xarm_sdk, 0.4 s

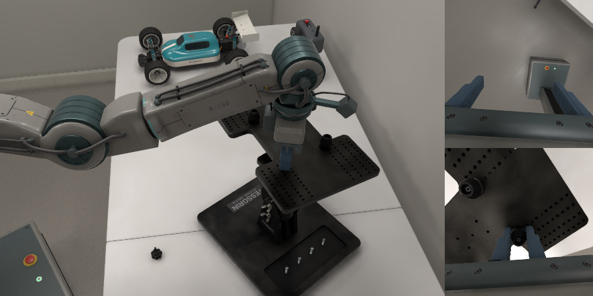R 710 -633 1076, 0 -1 -100, -72 -70 1, 22. L 451 376 1186, 0 0 -100, 0 -100 0, 110. Camera 300 -1018 1691, 39 56 -73, 81 -58 -1
right.set_servo_cartesian([709.9, -633.1, 1075.9, 179.7, -0.4, -45.7])
right.set_gripper_position(171)
left.set_servo_cartesian([451.0, 376.2, 1186.4, -179.9, 0.1, 0.0])
left.set_gripper_position(850)

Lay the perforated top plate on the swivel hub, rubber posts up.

right.set_servo_cartesian([696.3, -654.3, 1060.4, 180.7, -0.2, -45.3])
right.set_gripper_position(0)
left.set_servo_cartesian([450.4, 376.8, 1186.4, -180.0, 0.1, 0.0])
